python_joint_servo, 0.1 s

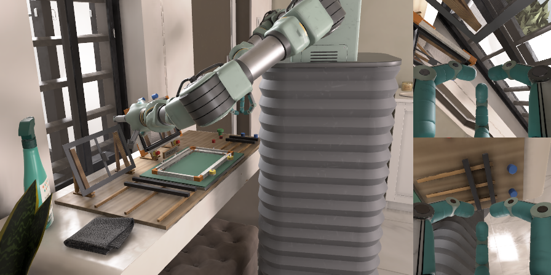R joints 89 75 -124 134 -138 77 10, 294 -350 137, 0 0 -100, -84 -55 0, 24, tips 0 -20 133, 17 10 133, -17 10 132. L joints 54 44 -83 97 -40 -13 14, 610 80 216, 69 -69 -21, 72 69 12, 19, tips 0 18 133, 15 -9 133, -15 -9 132. Torso joints 494. Base. Camera 114 1224 504, 20 -94 -28, -98 -20 -3
right.servo_j([1.562, 1.300, -2.172, 2.331, -2.400, 1.351, 0.171])
right.gripper.move(0.024)
right.move_thumb(0.000, -0.020, 0.133)
right.move_index(0.017, 0.010, 0.133)
right.move_middle(-0.017, 0.010, 0.132)
left.servo_j([0.936, 0.763, -1.456, 1.694, -0.706, -0.221, 0.238])
left.gripper.move(0.019)
left.move_thumb(0.000, 0.018, 0.133)
left.move_index(0.015, -0.009, 0.133)
left.move_middle(-0.015, -0.009, 0.132)
torso.move(0.494)
base.move(0.000, 0.000, 0.000)

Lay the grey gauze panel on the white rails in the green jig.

right.servo_j([1.563, 1.301, -2.171, 2.332, -2.400, 1.352, 0.170])
right.move_index(0.018, 0.010, 0.133)
right.move_middle(-0.017, 0.009, 0.132)
left.servo_j([0.876, 0.700, -1.452, 1.638, -0.510, -0.498, 0.272])
left.gripper.move(0.020)
left.move_thumb(0.000, 0.019, 0.133)
left.move_middle(-0.015, -0.010, 0.132)
